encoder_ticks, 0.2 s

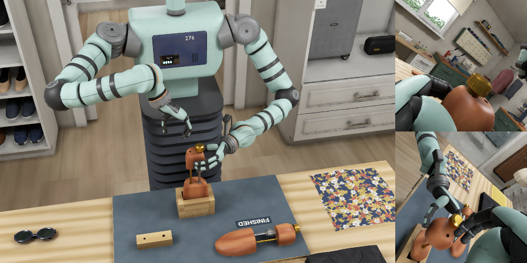R joints 68 48 -48 113 -125 96 153, 402 -68 332, -1 -16 -99, 31 94 -15, 42, tips 12 12 104, 20 66 105, 6 67 105. L joints 20 35 -46 109 35 -6 92, 413 -10 231, -1 -100 -4, -100 1 -5, 56, tips 12 -5 104, 17 -74 105, 3 -74 105. Torso joints 436. Base. Camera 1423 -167 1153, -77 13 -62, 17 98 -1
2826,2598,1507,3338,630,3142,3794,42,12,12,104,20,66,105,6,67,105,2270,2445,1525,3287,2449,1985,3095,56,12,-5,104,17,-74,105,3,-74,105,436,0,0,2048

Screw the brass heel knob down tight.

2770,2693,1551,3388,679,3138,3745,41,12,12,104,20,66,105,6,67,105,2271,2477,1522,3294,2457,2006,3097,76,13,7,104,17,-85,105,3,-85,105,436,0,0,2048
